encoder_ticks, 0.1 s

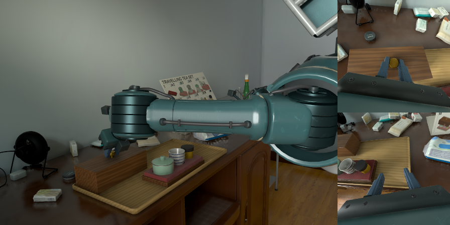R joints 106 68 -123 137 28 -53 -100, 460 -217 102, 75 17 -64, 22 -97 0, 54. L joints 95 36 -106 84 -115 42 45, 660 155 97, 65 -20 -73, -30 -95 0, 25. Torso joints 324. Base. Camera -59 784 438, 59 -78 -22, -80 -59 -4
3250,2825,653,3602,2372,1447,916,54,3128,2462,837,3009,744,2526,2565,25,324,0,0,2048

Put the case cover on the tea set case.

3251,2826,653,3602,2373,1447,915,54,3180,2464,834,3017,797,2550,2540,15,324,0,0,2048
